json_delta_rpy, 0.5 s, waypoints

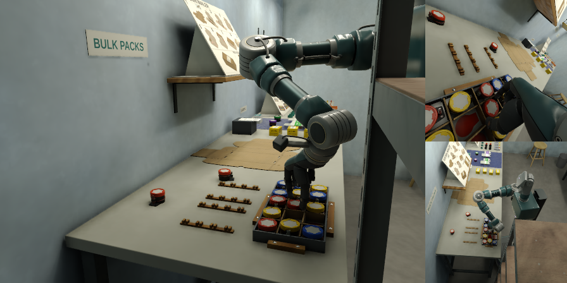R 310 7 46, 1 -2 -100, 32 -95 2, 30, tips 15 15 124, 14 76 126, 7 44 65, -10 42 58, -22 41 52. Base. Camera 427 739 367, 11 -97 -23, -99 -11 -3

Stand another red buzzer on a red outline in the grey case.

{"arm": {"position": {"x": 47.8, "y": -60.1, "z": 34.7}, "rotation": {"roll": 0.0, "pitch": 0.1, "yaw": -16.4}, "thumb": {"thumb_x": 0.0, "thumb_y": 0.1, "thumb_z": 0.0}, "index": {"index_x": 0.1, "index_y": 2.2, "index_z": 0.0}, "middle": {"middle_x": 0.0, "middle_y": -0.3, "middle_z": 9.4}, "ring": {"ring_x": 0.0, "ring_y": -0.7, "ring_z": 6.7}, "little": {"little_x": 0.4, "little_y": -1.4, "little_z": 6.0}}, "base": {"forward": 0.1, "left": 0.0, "turn_left": 0.0}}
